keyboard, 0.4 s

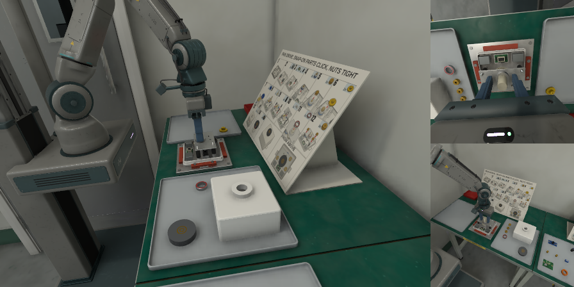R -74 297 633, 0 100 -1, -12 1 99, 43. Base. Camera 376, -4 47 88, 100 9 0

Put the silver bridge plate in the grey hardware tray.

> f9 w1
